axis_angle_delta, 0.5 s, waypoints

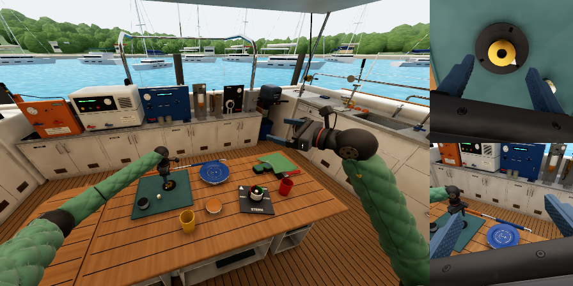R 630 -238 568, 76 63 -16, 65 -72 26, 110. L 846 324 86, 0 0 -100, -99 -11 0, 70. Camera 152 0 811, 84 0 -54, 0 -100 0

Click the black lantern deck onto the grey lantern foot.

left position: -0.1 -0.1 -5.6; rotation: -0.01 -0.69 0.72 0.4
